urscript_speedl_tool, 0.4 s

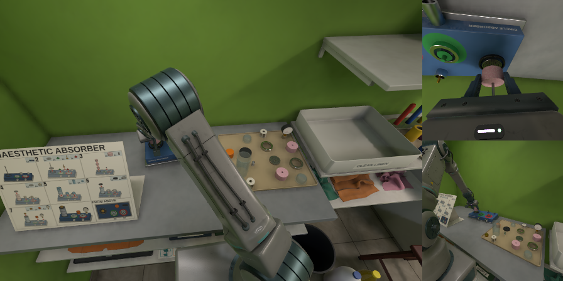R -254 626 599, -22 83 52, -92 1 -40, 49. Base. Camera 723, 0 73 68, 100 0 0

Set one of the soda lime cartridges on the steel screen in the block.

speedl(in_tool([0.016, -0.001, 0.027, 0.00, 0.00, 0.00]), a=5)
rq_move(165)
set_base([0.000, 0.000, 0.000])
